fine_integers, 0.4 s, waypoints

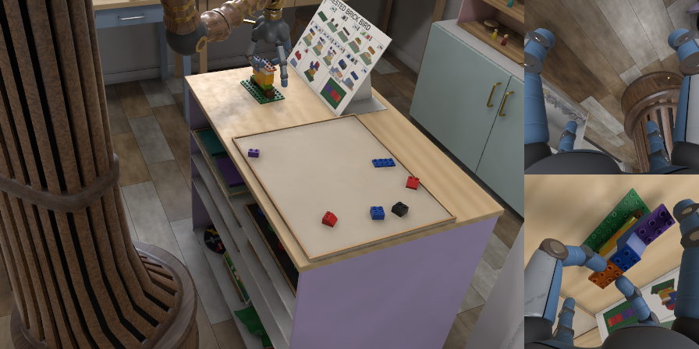R 702 -202 891, 2 3 -100, 81 -58 0, 26, tips 0 -23 162, 115 0 177, 0 22 162, -115 0 177. L 429 493 639, 0 0 -100, 85 -53 0, 195, tips 0 110 179, 110 0 179, 0 -110 179, -110 0 179. Base. Camera -848 -930 1787, 71 33 -62, 46 -89 5
70152,-20177,89140,-27753,-14309,-457,2572,0,-2342,16199,11538,2,17715,-49,2191,16187,-11542,-1,17672,42925,49321,63943,27485,15215,-25,19540,0,10970,17885,10983,0,17879,-1,-10982,17880,-10980,0,17880,0,0,0

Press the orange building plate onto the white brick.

70068,-20232,89260,-27765,-14326,-495,4081,0,-3088,16217,13252,2,16807,-50,3028,16245,-13050,-1,16868,42886,49312,64001,27495,15220,-2,19540,0,10970,17885,10983,0,17879,-1,-10982,17880,-10984,0,17878,3,5,1
